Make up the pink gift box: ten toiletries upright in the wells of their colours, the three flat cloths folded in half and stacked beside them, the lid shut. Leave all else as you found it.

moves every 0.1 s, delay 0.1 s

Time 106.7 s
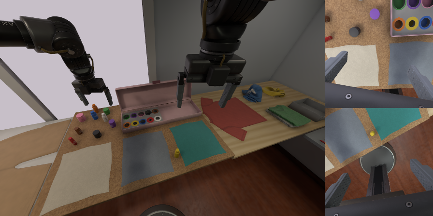C541 R526549310500600500600500498110e580466267 L422585357500600500600500498110e390502304 E500541

hold
E508510
E526535
E549567
E566590
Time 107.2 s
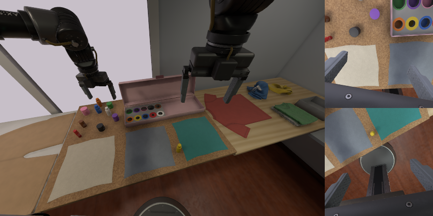C547 R533547308500600500599500490110e582464262 L433582364500600500599500490110e397500314 E505548

E569594
E555575
hold
hold
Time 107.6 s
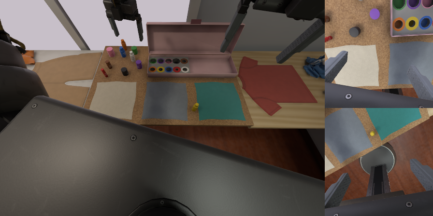C567 R550541303500600500594500466110e587459246 L467577381500600500594500466110e420495342 E519567

hold
hold
hold
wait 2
B503500496
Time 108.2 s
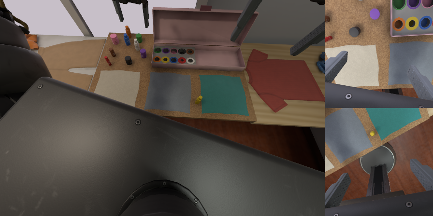C568 R552541303500600500593500464110e587458245 L469577382500600500593500464110e422494343 E520569

B514500483
B529499465
R504502504 L504502504 B542498449
B546498444
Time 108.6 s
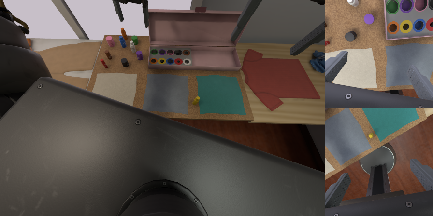C568 R552541303501600501593500464110e590459246 L470576383501600501593500464110e427495349 E520569

L505502504 B543498448
R500499497 B534499459
B518499478
R495497493 L495496493
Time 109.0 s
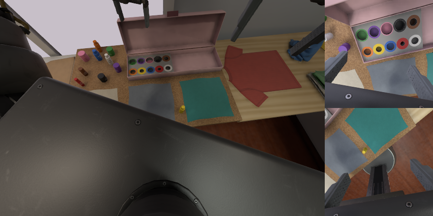C568 R552542302499600499593500464110e587458243 L469577382499600499593500464110e422494342 E520569

L494497495
hold
hold
hold
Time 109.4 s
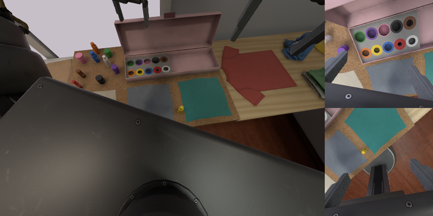C568 R552541303500600500593500464110e588459245 L469576382500600500593500464110e422494344 E520569

hold
hold
hold
hold
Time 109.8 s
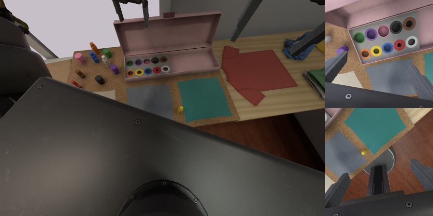C568 R552541303500600500593500464110e588459245 L469577382500600500593500464110e422494343 E520569

hold
E502496
E511477
E524448
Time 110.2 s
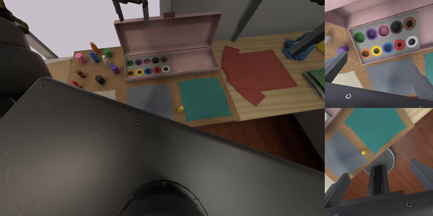C567 R552541302500600500593500464110e587459244 L470577382500600500593500464110e422494343 E520568

E535425
E537420
E529438
hold
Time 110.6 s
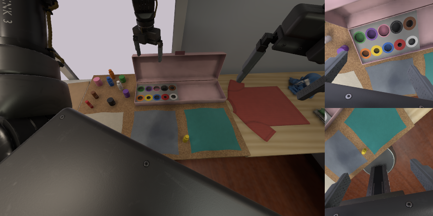C551 R560546289500600500587500452110e588463227 L490581380500600500587500452110e437499348 E528552

hold
hold
hold
hold
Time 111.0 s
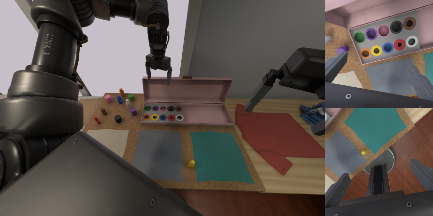C546 R562547285500600500585500448110e587465222 L496583379500600500585500448110e442500349 E530547

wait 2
R500498500
R500495500e500495500 L500501500e500498502
R500490500e500490500 Le499496504
R500486500e501485501 Le499493505
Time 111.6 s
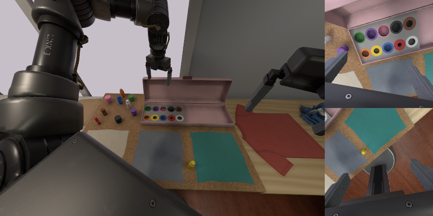C546 R562547285500600500585500448110e587464222 L496584379500600500585500448110e442501350 E530547

R500483500e501483500 Le499492506
R500482500e500481500 Le499491506
R500481499e500480500 Le499492506
R500482499e500481500 Le500492506
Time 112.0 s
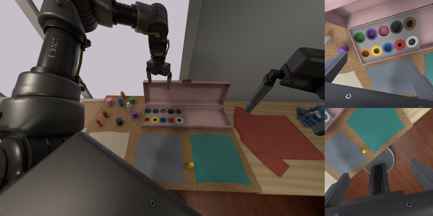C546 R562547286500600500585500448110e587463222 L496591379500600500585500448110e442504352 E530547

R500484500e500484500 L500499499e500493505
R500487500e500488501 Le500494504
R500491500e500492500 L500499500
hold
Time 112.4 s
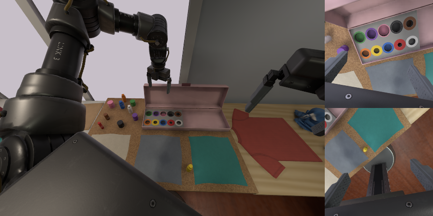C546 R562547285500600500585500448110e587464222 L496597379500600500585500448110e442508354 E530547

hold
hold
hold
L495504499500501500500e493506503
L489509497500502500494e486513506
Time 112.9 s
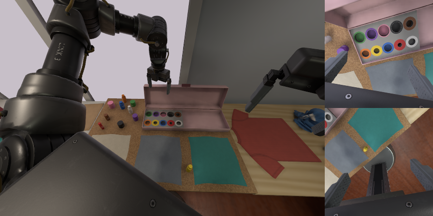C546 R562547285500600500585500448110e587465222 L495598379500600500585500448110e441509354 E530547

L481516496500503500500
L475521495500505500489
L469526494500506500500
L466528493500507500495
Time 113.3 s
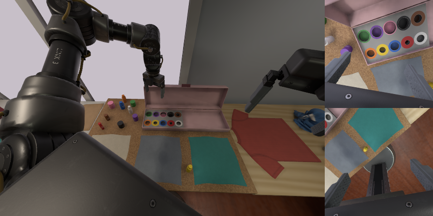C546 R562547285500600500585500448110e587465222 L486607377500600500582500442099e432516356 E530547

L464530492500507500500
L463531492500507500495e464527500
L463531493500506500500
L463530494500506500494
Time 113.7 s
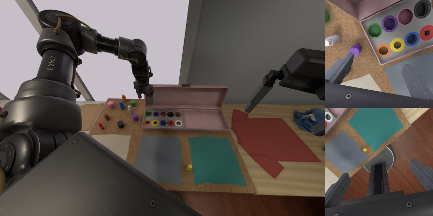C546 R562547285500600500585500448110e587465222 L471619374500600500576500435089e417526356 E530547

L462528494500507500500e465523493
L460526494500507500495e464528491
L459523496500507500500
L456521497500507500495
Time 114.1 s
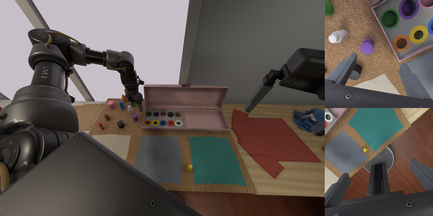C546 R562547285500600500585500448110e587465222 L455630373500600500569500428078e403536353 E530547

L454517498500507500500
L454513500500507500495
L453510502500507500500e465518477
L453508503501507501495
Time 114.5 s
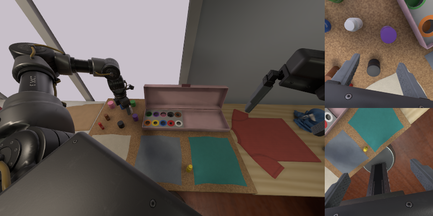C546 R562547285500600500585500448110e587465222 L436636373501600500561499421068e388543345 E530547

L452506503501507501500
L453504504500507500495
L453504504500506500500
L454504504500506500496
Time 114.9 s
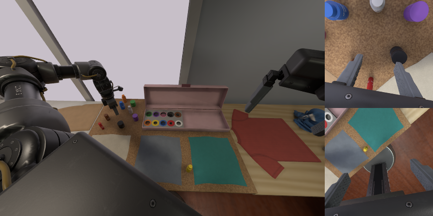C546 R562547285500600500585500448110e587465222 L416638375501600500553500415058e376548335 E530547

L458504504500506501500
L462505503500506501500
L472509503
L481514502501502501500
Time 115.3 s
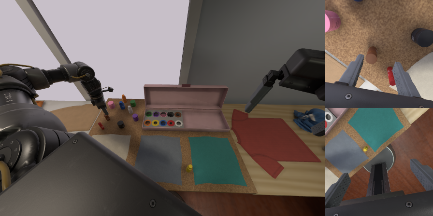C546 R562547285500600500585500448110e587465222 L401641377500600500547499412054e371552329 E530547

L491516501
L496513500
L499508500500500500500
hold
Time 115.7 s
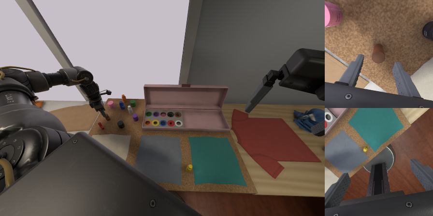C546 R562547285500600500585500448110e587465222 L398646377500600500546500411054e371552329 E530547

hold
hold
L501506500
L501513500
L500518500e505505504
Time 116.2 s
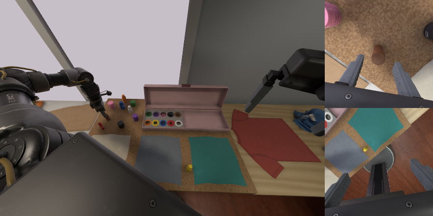C546 R562547285500600500585500448110e587465222 L399649377500600500546500411054e371552330 E530547

L500518501e505506504
L500516500e504504504
L500513500e504502504
L500507500e502502502
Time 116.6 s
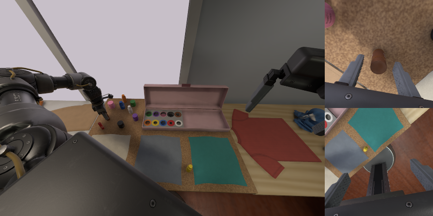C546 R562547285500600500585500448110e587465222 L398655377500600500546500411054e373554332 E530547

hold
hold
L500500499500500500493
hold
hold
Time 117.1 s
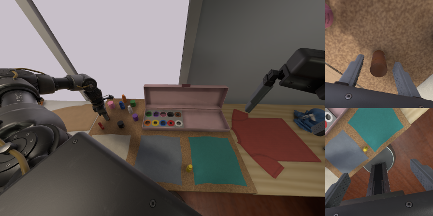C546 R562547285500600500585500448110e587465222 L399656377500600500546500411054e373554332 E530547

hold
L500500500500500500493
hold
L500499500500500500493
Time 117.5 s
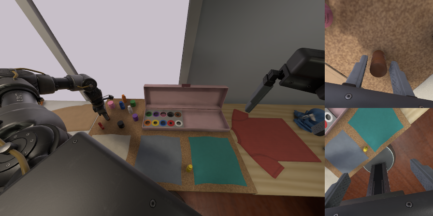C546 R562547285500600500585500448110e587465222 L398656377500600500546500411040e373554332 E530547

hold
L500500500500500500493
hold
L500500499500500500493
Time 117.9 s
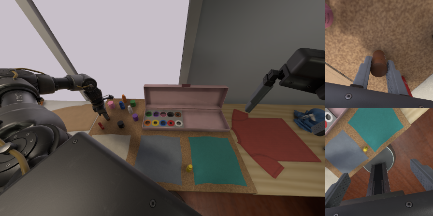C546 R562547285500600500585500448110e587465222 L398656377500600500546500411027e373554332 E530547

hold
hold
hold
L500493500
L500485500
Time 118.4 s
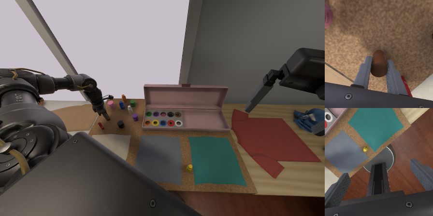C546 R562547285500600500585500448110e587465222 L398656377500600500546500411026e373554331 E530547

L501475501
L503469500
L515469501
L529475501
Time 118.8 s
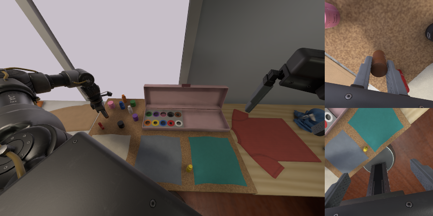C546 R562547285500600500585500448110e587465222 L399645377500600501546500411026e371553329 E530547

L542485503
L549494503
L551499503
L551500502
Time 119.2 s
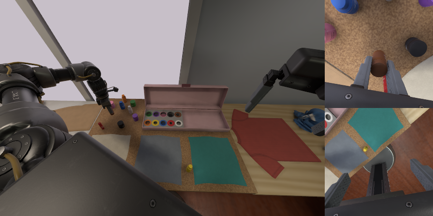C546 R562547285500600500585500448110e587465222 L416640378499600500546501411026e379550338 E530547

L551500502e531493527
L551499502e534492527
L552499503
L552499503
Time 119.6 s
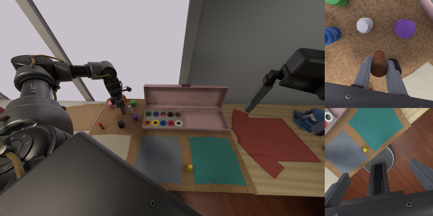C546 R562547285500600500585500448110e587465222 L437640378500600500546500411026e393548349 E530547

L551500502
L550500502
L550500502
L551499502e544496518
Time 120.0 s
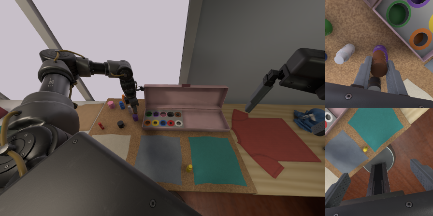C546 R562547285500600500585500448110e587465222 L458640379500600500546500411026e409548357 E530547

L551499503
L552499503
L551500502
L551500502
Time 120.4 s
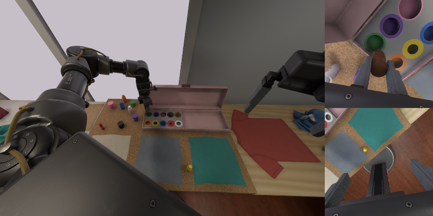C546 R562548285500600500585500448110e587465222 L479641380500600500546500411026e428548363 E530547

L551499503
L551499503500500499500
L551499502e548499501
L550500502
